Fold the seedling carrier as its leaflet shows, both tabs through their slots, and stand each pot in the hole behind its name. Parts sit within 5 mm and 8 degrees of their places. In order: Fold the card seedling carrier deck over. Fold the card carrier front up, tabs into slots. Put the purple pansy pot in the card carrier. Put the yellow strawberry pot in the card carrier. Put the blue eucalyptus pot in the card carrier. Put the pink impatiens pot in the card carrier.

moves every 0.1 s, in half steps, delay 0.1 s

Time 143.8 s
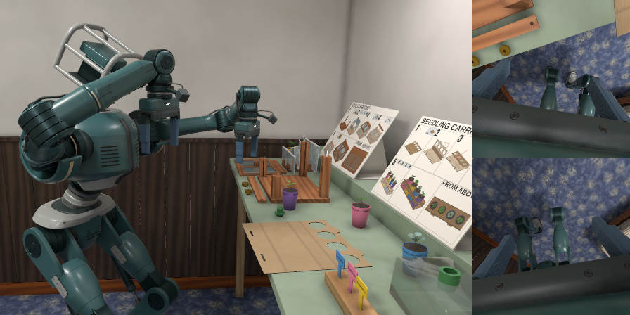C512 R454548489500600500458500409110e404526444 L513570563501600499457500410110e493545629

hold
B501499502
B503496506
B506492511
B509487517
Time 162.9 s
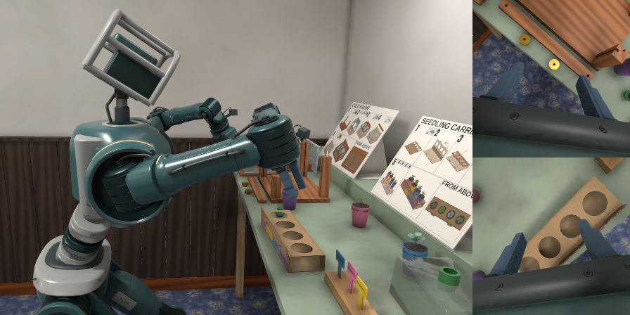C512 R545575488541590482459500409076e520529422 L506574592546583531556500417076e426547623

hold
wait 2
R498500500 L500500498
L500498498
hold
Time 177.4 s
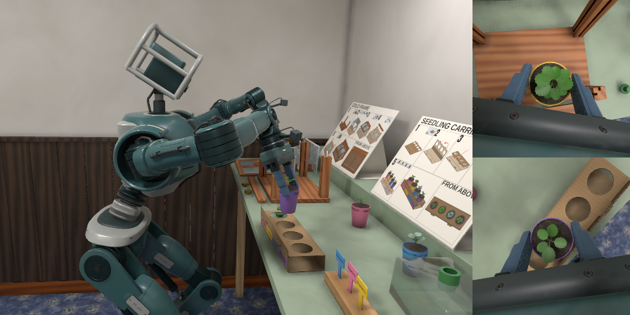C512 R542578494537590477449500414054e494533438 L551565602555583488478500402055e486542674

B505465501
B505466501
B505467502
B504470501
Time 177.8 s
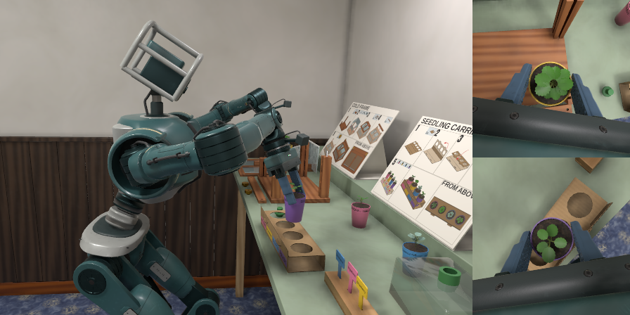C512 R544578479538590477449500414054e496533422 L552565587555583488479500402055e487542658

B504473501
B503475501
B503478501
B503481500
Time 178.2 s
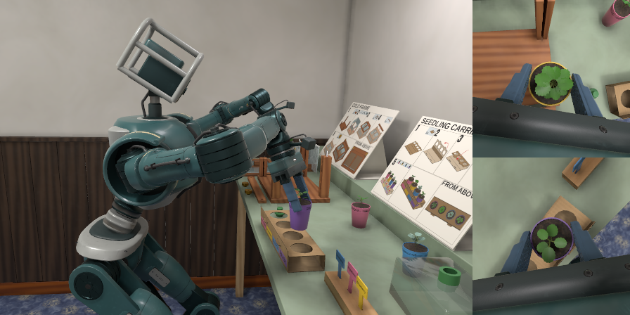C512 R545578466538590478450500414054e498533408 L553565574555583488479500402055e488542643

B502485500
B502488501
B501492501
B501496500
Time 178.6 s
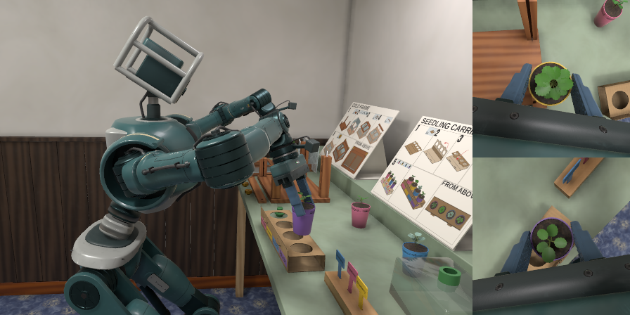C512 R546578461538590478450500414054e498533402 L554565569555583488479500402055e489542638

hold
hold
hold
hold
R500522502
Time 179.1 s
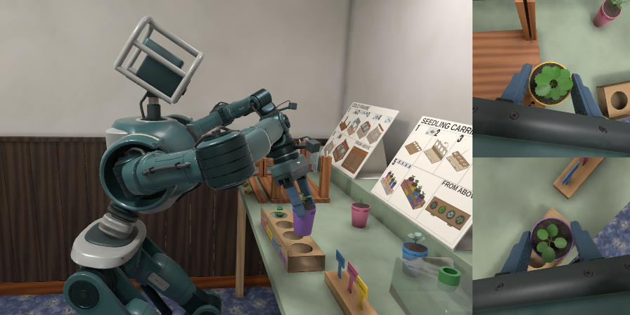C512 R546578461538590478450500414054e499533402 L554565569555583488479500402055e489542638

R500544502
R502550501
R500550502
R500550502
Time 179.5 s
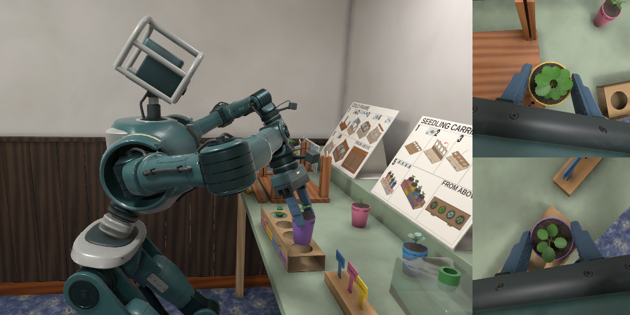C512 R546585461538590478450500414054e500536402 L554565569555583488479500402055e489542637

R500548500
R500540500
R500528500
R500516500
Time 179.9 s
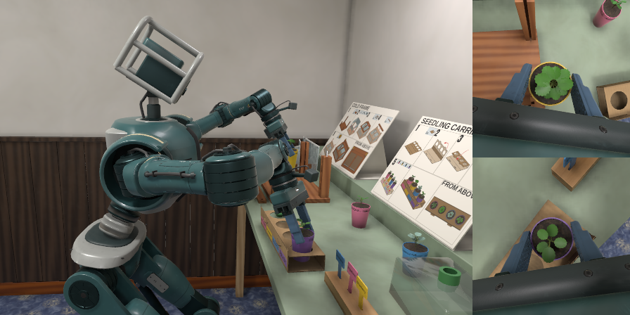C512 R546596461538590478450500414054e501541402 L554565568555583488479500402055e489542637

R500510500500500500513
R500504500
hold
hold
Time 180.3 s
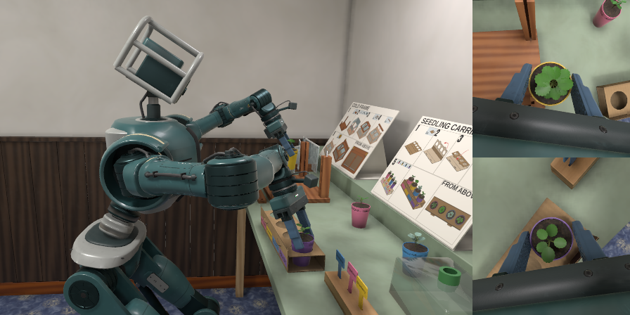C512 R546598461538590478450500414063e501542402 L554565569555583488479500402055e489542637

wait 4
R500498500
hold
hold
hold
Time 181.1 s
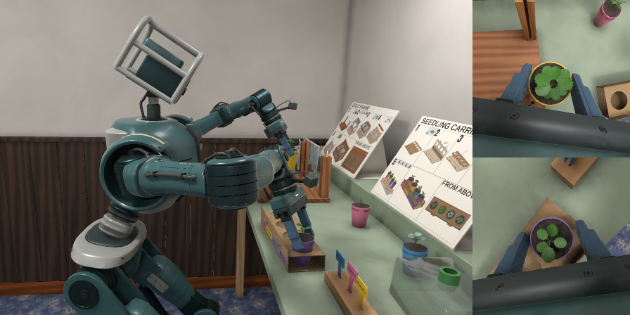C512 R546598461538590478450500414067e501542402 L554565569555583488479500402055e489542637

R495466503 L493508461500492500500
R493432506500500500508 L485518421500482500500
R505424503500498500500e493460506 L484522407502480500500
R525434500500494500500 L484522407500480500500
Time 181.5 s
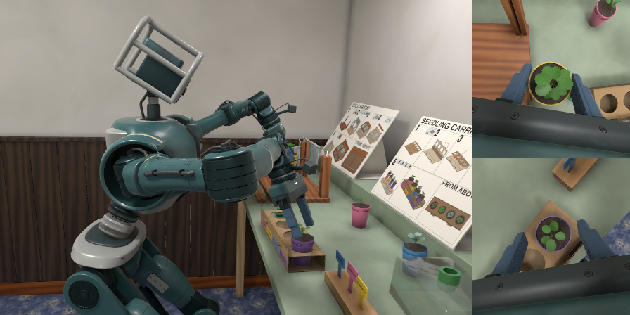C512 R546587462538590478450500413075e500537402 L552568555556583495489501401055e500537629

R556462495500490498500 L484522407500480500500
R585492488500486498500 L484522409500480500500e568470406
R599504482499484496500 L484524409498480500500e560474397
R601506484497484497500 L484520409498480500500e552480393
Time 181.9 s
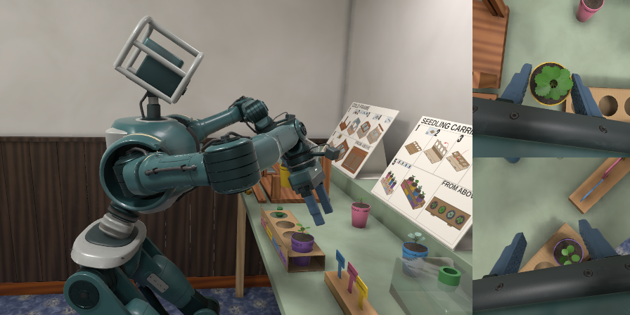C512 R563582460541589482459500409075e502536404 L548573535556583503505500400055e516531608

R602506486497482497500 L482520410500480500500e547488386
R601506484499482496500 L482522410500480498500e536490384
R601506484499484494500 L482522408500480498500
R602506486499484494500 L482522408500482500500e511482382
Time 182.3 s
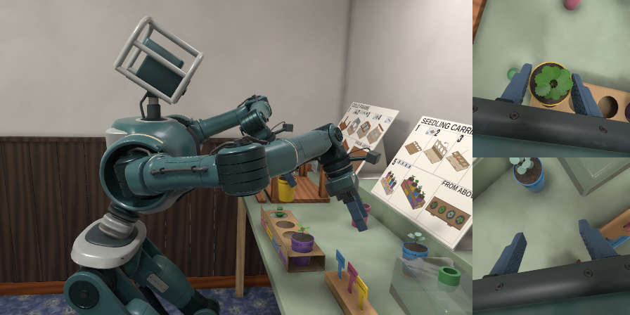C512 R585583457545588486471500404075e508539410 L544578514555583512521500402055e524529582

R600504486499482496500 L484522409498482500500e499480385
R593504486499484496500 L484520415498482500500e495494394
R557504490499490496500 L490512449500488500500e495500435
R520504497 L496504484
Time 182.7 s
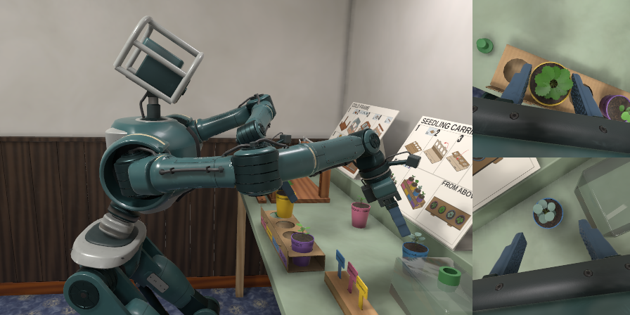C512 R603584454548587490481500402075e514541418 L541582498553583519533501406055e524527561

hold
hold
hold
hold
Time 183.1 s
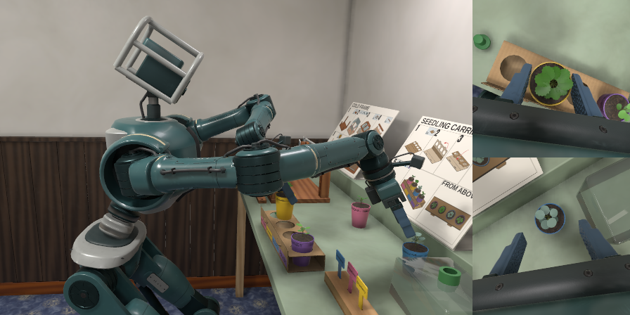C512 R604584454549587490481500402075e514542418 L541582498553583519533500406055e524526561

R513520501 L506520499
R525540502 L510544498
R529548499 L508556498
R524540496 L502552500
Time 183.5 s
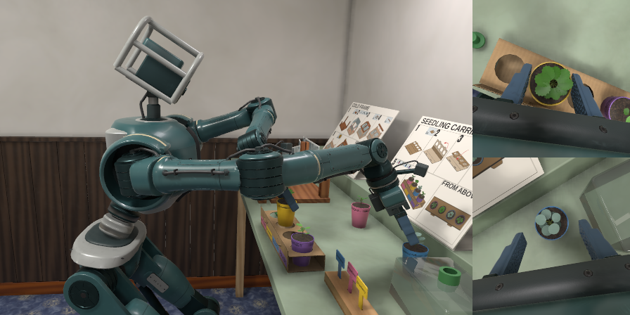C512 R608591454549587490481500402075e516545421 L543590497553583519533500406055e525530560

R521538495 L500542500
R519536495 L500532500
R512522499 L500520500
R504506499 L500508500
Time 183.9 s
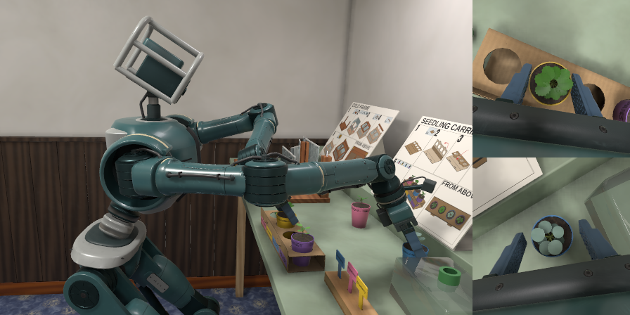C512 R612598454549587490481500402075e518548424 L543597497553583519533500406055e526534559

hold
hold
R500500500500500500473 L500504498500500500513
hold
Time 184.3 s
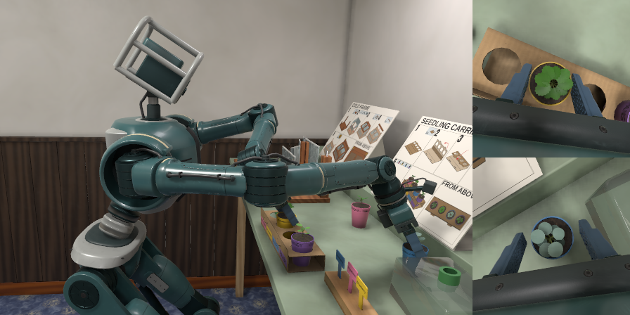C512 R612598454549587490481500402075e518549424 L543597497553583519533500406055e526534559

L500502500
hold
hold
hold
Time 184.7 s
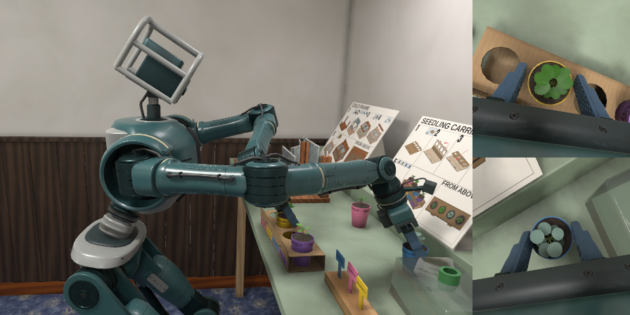C512 R612598454549587490481500402055e518549424 L543598497553583519533500406068e526534559

hold
R500500500500500500493
R500500500500500500504
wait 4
L493464498
L489430496500502500508
L503424505500506502500
L527438516500512502500
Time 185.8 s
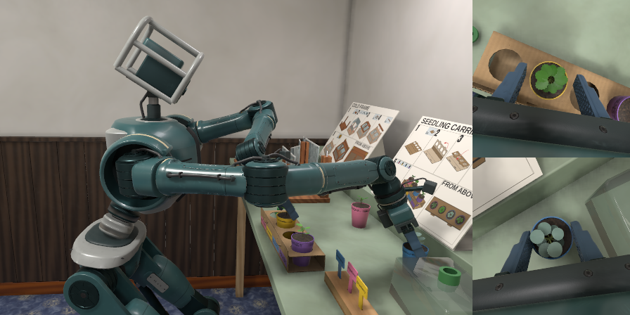C512 R612598454549587491481500402055e518549424 L541588497553583518532500405073e524528561

L559466531499520502500
L582492540499528504500
L592506548501530504500
R498494500 L592506548500530502500
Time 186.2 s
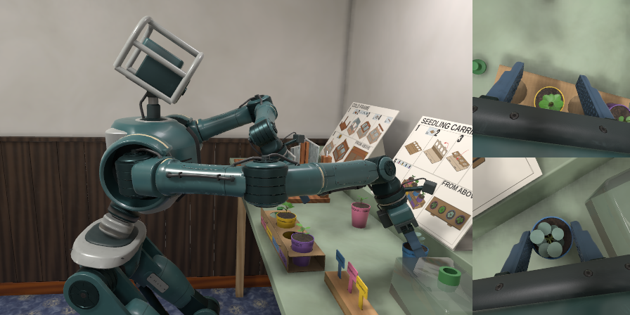C512 R612598454549587490481500402055e518549424 L556582504553584509515501401076e525529576

R491464504500504500500 L589504546500532502500
R478434509500510500500 L590504548499532504500
R449426518500520500500 L590504548499530504500
R422438527500530500500 L589504546500530502500
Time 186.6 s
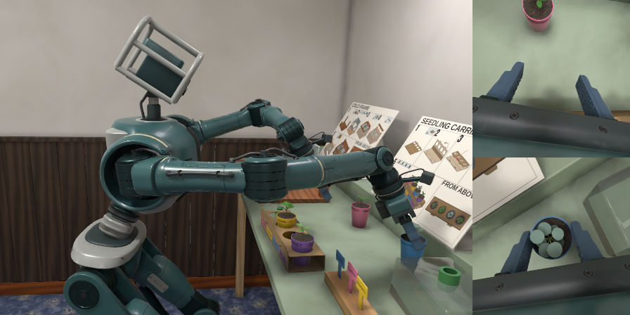C512 R608589455549587488476500403055e516543422 L576583515551586496492500400076e525535590

R407450533500536500500 L589504546500532502500
R404462535500538500500 L583502544500530502500
R400474538500538502500 L552502527500518500500
R396486537500538502500 L516500508
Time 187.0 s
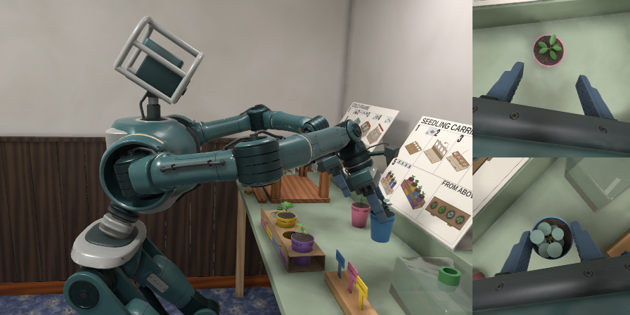C512 R588579462544586476451500413055e513535419 L594583525548587485471500404076e525540594

R394494538500536500500e496476507
R394500540500536500500e499474515 L498498499500500500500
R395502542500536502500e498460525
R395508542500536502500e492440535
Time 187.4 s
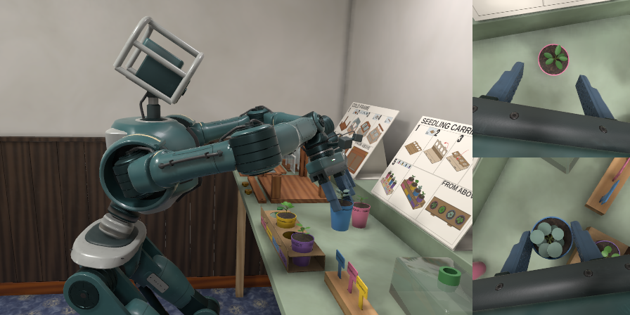C512 R568577469537586466432501427055e512531421 L595583525548586485469500405076e524540594

R396520539500536502500e492438543
R406530535500534502500e500462541
R442524522500522502500
R480510509
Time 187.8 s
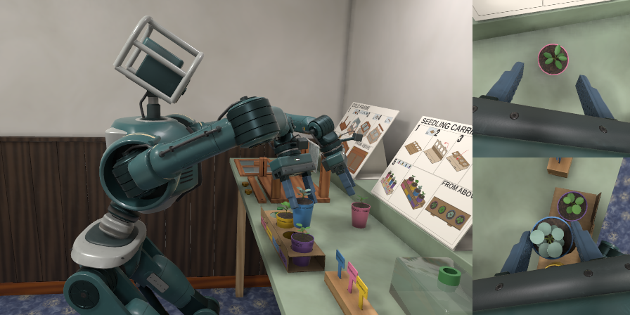C512 R544582478526586457414500449055e511520430 L594583525548586485469500405076e524540594

hold
R500500500 L500500500
R500504500 L502504500
R500522500 L514520490
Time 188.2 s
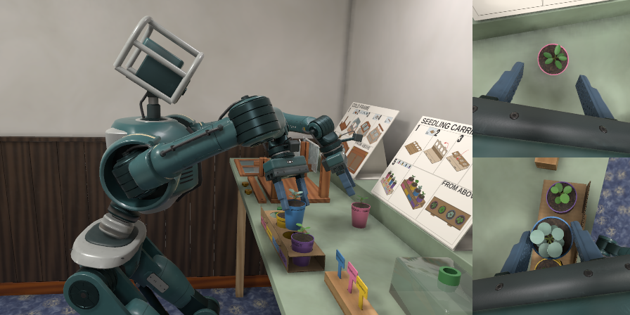C512 R543583478525587457413500451055e511520430 L595584525548586485469500405076e525540594

R500544498 L529536483
R500554498 L529542485
R500550500 L524540490
R500540502 L521536495
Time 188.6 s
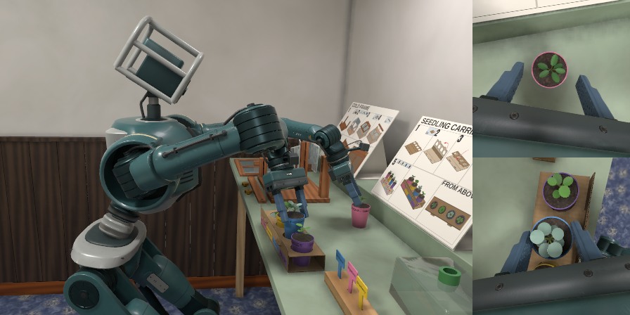C512 R543592478524587457413500450055e513524430 L600591522547587485469500405076e527543589

R500530500 L519536495
R500518500 L511522495
R500510500 L503508497
hold
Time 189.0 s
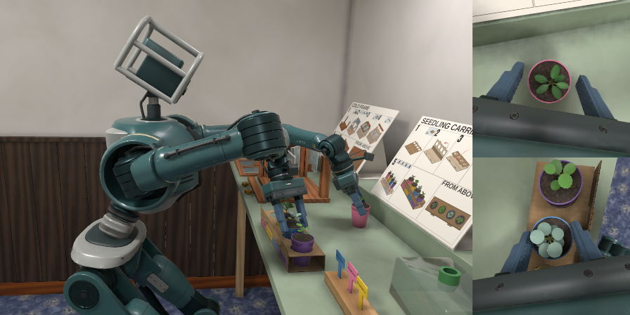C512 R543598478525587457413500450055e515527431 L603597521548587485469500405076e528547586

hold
R500500500500502500513 L500498500500500500473
hold
hold
L500500500
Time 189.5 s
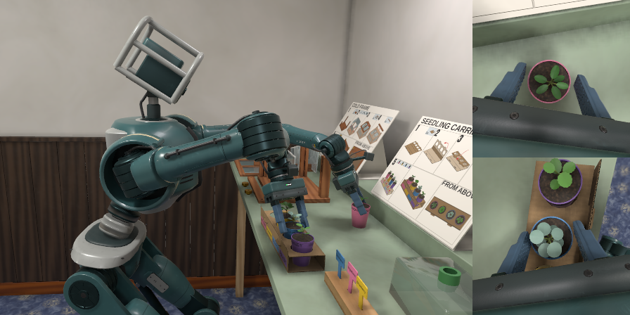C512 R543598478524587456413500451068e515528431 L603597521548587485469500405061e528547586

hold
hold
hold
L500500500500500500493
L500500500500500500504
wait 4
R497464505
R494430510500498500500 L498496500
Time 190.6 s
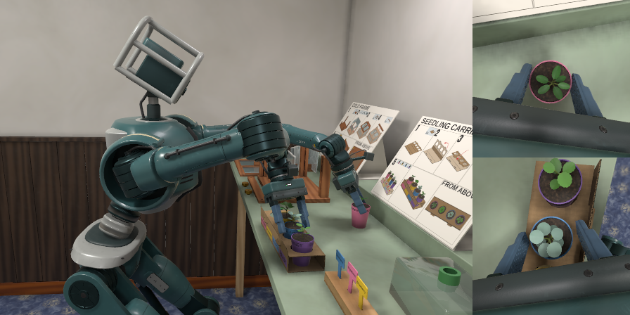C512 R543597478524587456413500451068e515526431 L603597521548587485469500405055e528547586

R495422503500490500500 L494468499500502500500
R498436490500482500500 L485440497500504500500
R503460477500474500500e472480461 L457432494500512500500
R506484466500468500500e469492450 L430440490500520500500
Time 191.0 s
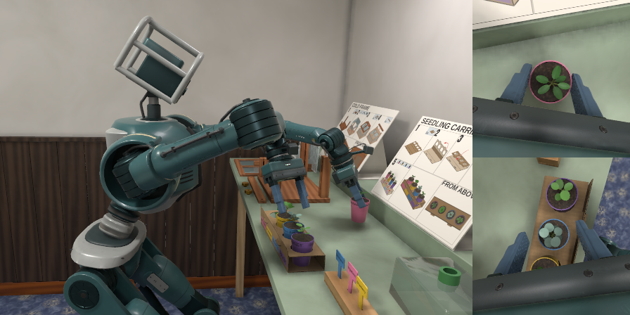C512 R542582478529587459418500443068e509520426 L600588520547586483467500406055e526542589

R507494461500464500500 L415452490500524500500
R507496461500464500500 L408462487500526502500
R509496461500464498500 L405474488500526502500
R509498461498464499500 L403484488500526502500
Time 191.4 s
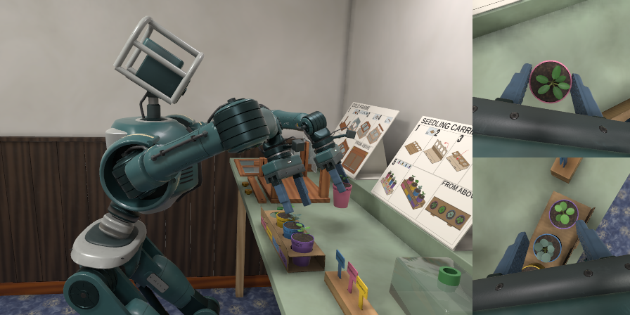C512 R544580469539587469437500423068e502522412 L581578518544586475450500413055e522538599

R508498463498464500500 L400496487500524502500
R508498463500464500500 L400504485500524502500e485494530
R507496461500464500500 L400510487498524500500e484494528
R505496462500464500500 L400514487498526500500
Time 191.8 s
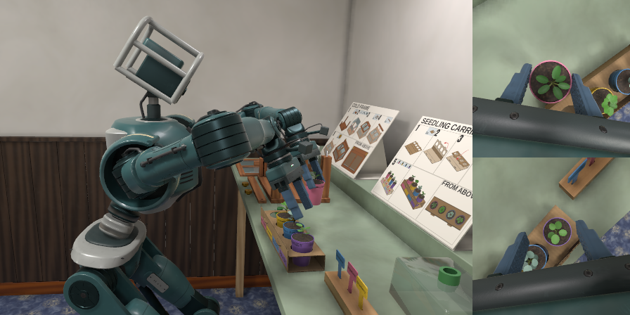C512 R546580461546587480460500408068e492527399 L560578515539586468435501424055e519536606

R505498462500464500500 L400520487500526502500
R505498462498466500500 L408522487500522502500
R505498462498464500500 L443516493500514502500
R506498464500464500500 L481506498
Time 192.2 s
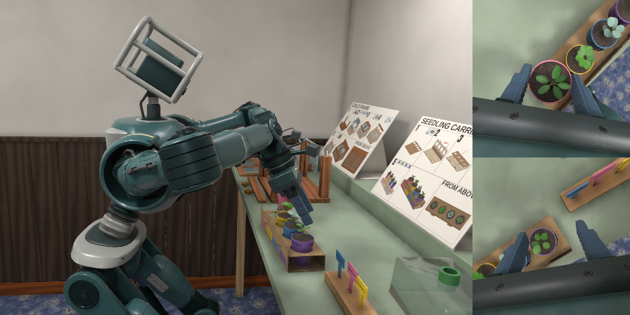C512 R547579453550587493487500401068e481535389 L539582513532586462423501436055e517538609

R505498462500464500500
R506498464500466500500
R503498479500480500500
hold
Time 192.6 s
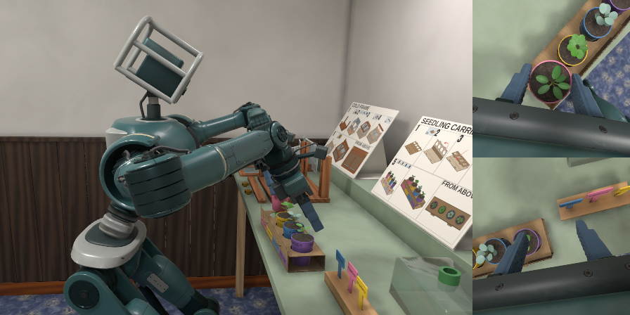C512 R548578445550586507512501401068e472541384 L539582512532587461422500437055e518538608

R500500500
hold
L500502500
L500520500
